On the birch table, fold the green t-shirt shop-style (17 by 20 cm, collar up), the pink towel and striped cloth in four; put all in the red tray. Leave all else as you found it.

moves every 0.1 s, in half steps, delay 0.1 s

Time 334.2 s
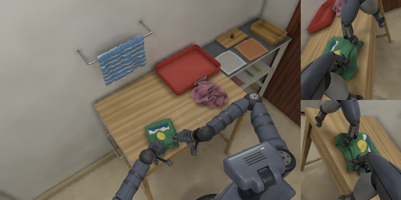C555 R522807392503600499410504543075t515502625i521592626m504592625r487592622l473591609e609759429 L488807378499600497466496406074t515498624i521408625m504409625r487408622l472407608e443766287

R501464502501494502500t500508500i500497500m500498500r500494500e510476501 L494464500502506499500t500499500r500501500l500501501e500494500
R501464504501492504500t500502500i500499500m500499500r500496500l499499500e514478502 L493462502504508499500t500498500i500502500r500505500l500504501e499482498
R503468505501492504500t500499500r500502500l499502499 L493466502504508499500t500499500m500502500r500499500l500500501e498484493
R504472507503490505500t500498500m500499500 L491472504505510497500t500497500i500502500m500501500r500500499l500499500
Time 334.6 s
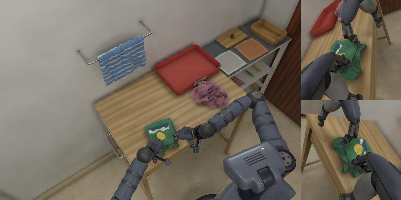C555 R522799393500600500408500538070t515505625i521590626m504590625r487588622l472589609e612754430 L487798378499600500461500408071t515496624i521411625m504410625r487412622l472411609e442763286

R505478512503488505500t500499500l500503499 L488480505505514495500t500490500i500506500m500503500l500498500
R504480516502486507500t500502500r500496500l500497501 L483482508505516495500t500497500i500502500m500501500r500501500l500501500
R506482518502484509500t500509500i500496500m500498500r500499500l501500500 L480482511505516495500t500489500i500507500m500505500
R507484522501482511500t500502500i500499500m500499500r500499500l500499500 L480484513508518494500t500502500i499500500m500503500r500502500
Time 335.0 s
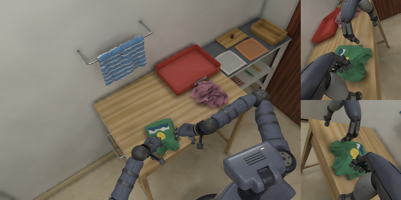C555 R523794396496600502404495529068t515507625i521589626m504589625r487588622l472589609e618754430 L484794380503600504451505413060t515489624i521415625m504412625r487412622l472411609e442763285

R506486526501482511500t500510500i500494500m500496500l500501500 L478486513510520494500t500503500r500502500l500501500
R506488531501480511500t500497500i500499500m500499500 L476488514510522494500t500504500i500499500m500501500r500502500l500502500
R506488533501480513500 L473488518508522492500t500502500
R507490535501480513500r500499500l500498500 L474490520508522492500t500498500i500502500r500502500
